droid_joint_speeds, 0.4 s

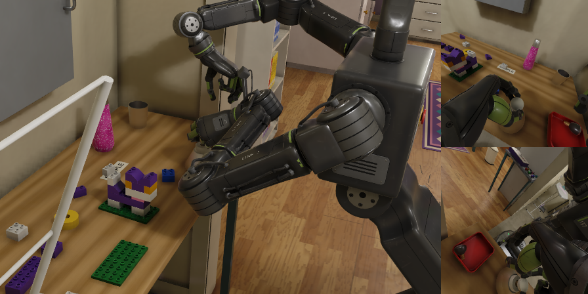R joints 105 26 -110 77 123 -112 -154, 448 -190 163, 0 3 -100, -92 -39 -1, 32, tips 15 24 124, 23 70 125, 7 71 126, -10 41 66, -21 39 60. L joints 53 9 -79 116 3 -107 142, 445 -73 100, 45 -55 -70, -71 -70 8, 25, tips 15 -24 124, 25 -63 126, 6 -65 125, -10 -43 56, -22 -42 51. Torso joints 339. Base. Camera -83 1178 771, 32 -83 -46, -92 -39 7

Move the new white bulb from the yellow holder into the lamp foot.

[0.00, 0.00, 0.00, 0.00, 0.00, 0.00, 0.00, 0.67, 0.000, 0.000, 0.000, 0.000, 0.000, 0.000, 0.000, 0.000, 0.000, 0.000, 0.000, 0.000, 0.000, 0.000, 0.000, 0.06, 0.21, -0.01, 0.09, 0.16, 0.37, -0.16, 0.89, 0.000, 0.000, 0.000, 0.000, 0.000, 0.000, 0.000, 0.000, 0.000, 0.000, 0.000, 0.000, 0.000, 0.000, 0.000, 0.001, 0.000, 0.000, 0.000]
